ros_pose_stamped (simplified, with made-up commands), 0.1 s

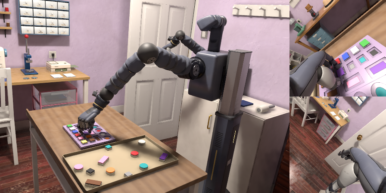R 541 -184 313, 0 0 -100, 100 0 0, 96, tips 15 -12 123, 21 106 124, 4 106 125, -13 107 122, -28 104 102. L 324 704 35, 0 0 -100, -20 -98 0, 15, tips 15 -26 124, 15 -67 125, 7 -45 63, -10 -42 56, -22 -42 51. Camera -648 1389 616, 63 -72 -30, -74 -67 8
right_pose: {position: {x: 0.5406, y: -0.1837, z: 0.3129}, orientation: {x: -0.707, y: -0.707, z: 0.000, w: 0.000}}
right_gripper: {position: 0.0960}
right_thumb: {thumb_x: 0.0149, thumb_y: -0.0120, thumb_z: 0.1231}
right_index: {index_x: 0.0211, index_y: 0.1056, index_z: 0.1242}
right_middle: {middle_x: 0.0039, middle_y: 0.1063, middle_z: 0.1253}
right_ring: {ring_x: -0.0125, ring_y: 0.1067, ring_z: 0.1216}
right_little: {little_x: -0.0282, little_y: 0.1043, little_z: 0.1022}
left_pose: {position: {x: 0.3241, y: 0.7037, z: 0.0349}, orientation: {x: 0.995, y: -0.103, z: -0.001, w: 0.001}}
left_gripper: {position: 0.0149}
left_thumb: {thumb_x: 0.0154, thumb_y: -0.0260, thumb_z: 0.1240}
left_index: {index_x: 0.0155, index_y: -0.0670, index_z: 0.1253}
left_middle: {middle_x: 0.0067, middle_y: -0.0447, middle_z: 0.0630}
left_ring: {ring_x: -0.0104, ring_y: -0.0423, ring_z: 0.0557}
left_little: {little_x: -0.0221, little_y: -0.0422, little_z: 0.0507}

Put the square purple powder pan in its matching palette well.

right_pose: {position: {x: 0.5405, y: -0.1840, z: 0.3129}, orientation: {x: -0.708, y: -0.707, z: 0.000, w: 0.000}}
left_pose: {position: {x: 0.3243, y: 0.7038, z: 0.0476}, orientation: {x: 0.995, y: -0.103, z: -0.001, w: 0.001}}
left_gripper: {position: 0.0154}
left_thumb: {thumb_x: 0.0153, thumb_y: -0.0263, thumb_z: 0.1239}
left_index: {index_x: 0.0156, index_y: -0.0670, index_z: 0.1252}
left_ring: {ring_x: -0.0106, ring_y: -0.0425, ring_z: 0.0556}
left_little: {little_x: -0.0217, little_y: -0.0422, little_z: 0.0506}
